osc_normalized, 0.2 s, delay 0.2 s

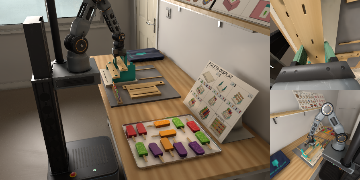R 360 160 137, 0 0 -100, 100 -1 0, 51. Base. Camera 12 -1536 775, 23 86 -45, 96 -27 -1

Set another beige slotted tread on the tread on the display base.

[0.001, 0.001, -0.026, 0.000, 0.000, 0.000, 0.12, 0.000, 0.000, 0.000]
